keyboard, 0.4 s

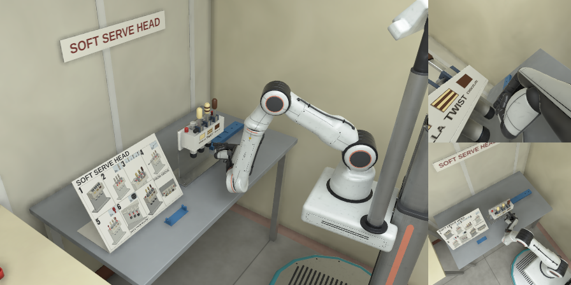R 23 1002 1561, -70 9 71, 71 0 70, 0, tips 30 63 114, 25 66 176, 9 62 106, -14 57 94, -31 55 85. Base. Camera 1128, 1 53 85, 100 -1 0

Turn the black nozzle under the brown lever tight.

> a14 w3 index -1 1 0
